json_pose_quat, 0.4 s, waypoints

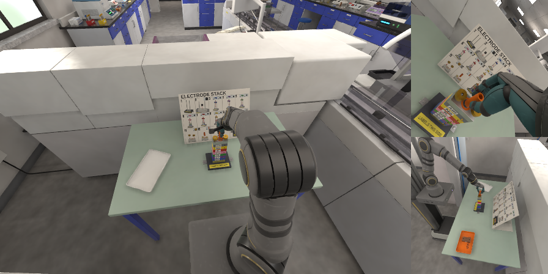R 506 8 226, 0 0 -100, 100 0 0, 8, tips 13 28 104, 20 49 106, 5 48 105. Base. Head -8 48. Camera 17 148 762, 66 -9 -74, -14 -99 0
{"arm": {"position": [0.506, 0.008, 0.226], "rotation": [0.001, 0.708, 0.706, 0.000], "gripper": 0.008, "thumb": [0.013, 0.028, 0.104], "index": [0.020, 0.049, 0.106], "middle": [0.005, 0.048, 0.105]}, "base": [0.000, 0.000, 0.000], "head": [-0.138, 0.838]}

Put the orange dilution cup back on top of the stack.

{"arm": {"position": [0.507, 0.008, 0.216], "gripper": 0.000, "thumb": [0.015, 0.041, 0.100], "index": [0.018, 0.041, 0.102], "middle": [0.005, 0.041, 0.102]}}
